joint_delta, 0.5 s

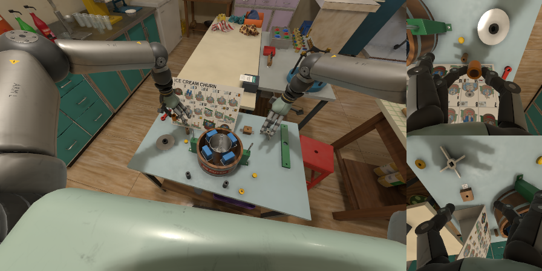R joints 101 33 -120 70 -63 23 -34, 642 -265 184, 0 15 -99, -96 27 4, 75, tips 0 -48 145, 23 103 129, 0 46 147, -23 99 132. L joints 102 35 -115 86 -72 13 39, 588 236 197, -1 -3 -100, 20 98 -3, 20, tips 0 20 144, 23 -79 145, 0 -18 146, -23 -77 145. Torso joints 761. Base. Camera 127 11 735, 55 8 -83, 14 -99 0

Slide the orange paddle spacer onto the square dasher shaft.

R381490509316588511564501t500500500i500500500m500500500r500503497 L547422522605498520696485t500478491i500500500m500534482r500500500 B500500500
